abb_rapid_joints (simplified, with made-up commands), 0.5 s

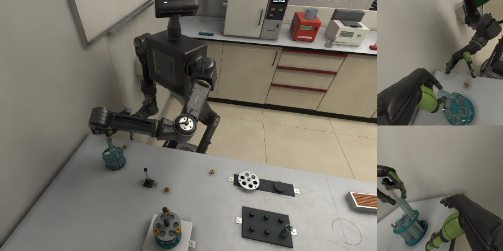R joints -5 9 -53 115 -68 -65 136, 414 -6 56, 79 48 -37, 56 -81 16, 96, tips 15 -12 123, 21 106 124, 4 106 125, -13 107 122, -28 104 102. L joints 72 27 -62 79 101 -84 -55, 496 58 154, 0 -1 -100, 22 98 -1, 9, tips 14 -31 124, 15 -65 125, 6 -45 63, -10 -43 56, -22 -42 51. Torso joints 450. Base. Camera 726 740 824, -54 -49 -69, -68 73 1
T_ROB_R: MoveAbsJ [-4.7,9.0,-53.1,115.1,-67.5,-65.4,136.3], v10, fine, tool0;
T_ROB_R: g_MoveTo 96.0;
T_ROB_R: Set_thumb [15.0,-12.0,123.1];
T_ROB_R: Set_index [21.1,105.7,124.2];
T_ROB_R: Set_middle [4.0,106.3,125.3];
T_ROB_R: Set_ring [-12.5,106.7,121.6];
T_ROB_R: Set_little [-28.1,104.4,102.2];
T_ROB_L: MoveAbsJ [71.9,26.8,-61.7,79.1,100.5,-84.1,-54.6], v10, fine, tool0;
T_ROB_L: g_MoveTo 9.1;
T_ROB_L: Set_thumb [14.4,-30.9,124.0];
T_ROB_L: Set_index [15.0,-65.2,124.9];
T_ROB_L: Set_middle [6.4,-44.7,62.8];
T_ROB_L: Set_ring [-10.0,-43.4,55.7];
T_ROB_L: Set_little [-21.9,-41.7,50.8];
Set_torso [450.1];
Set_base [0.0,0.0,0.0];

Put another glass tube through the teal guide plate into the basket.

T_ROB_R: MoveAbsJ [-4.7,9.0,-53.1,115.0,-67.6,-65.3,136.5], v10, fine, tool0;
T_ROB_R: Set_ring [-12.6,106.7,121.6];
T_ROB_L: MoveAbsJ [68.6,26.9,-63.2,78.7,98.3,-81.0,-57.3], v80, fine, tool0;
T_ROB_L: g_MoveTo 0.0;
T_ROB_L: Set_thumb [15.3,-41.8,121.1];
T_ROB_L: Set_index [16.6,-54.5,122.1];
T_ROB_L: Set_middle [6.3,-44.7,62.8];
T_ROB_L: Set_ring [-10.2,-43.7,55.5];
T_ROB_L: Set_little [-21.5,-41.7,50.7];
Set_base [-0.1,0.1,0.0];
